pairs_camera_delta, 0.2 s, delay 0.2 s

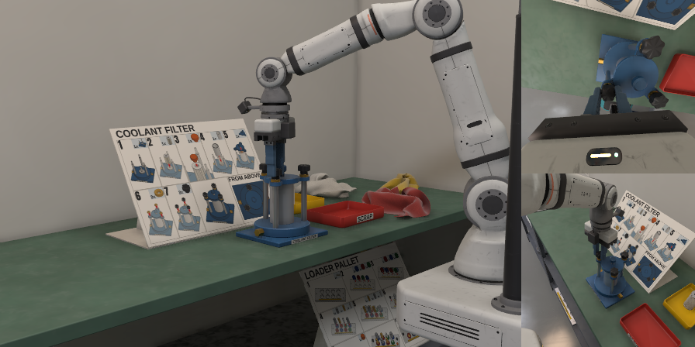R 34 -7 1517, 1 99 16, 52 -14 84, 25. Camera 401, -1 -99 -16

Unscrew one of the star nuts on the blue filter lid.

position x=+1 y=+0 z=+0 rotation rx=-0.5 ry=+1.1 rz=+0.2 grip=+11
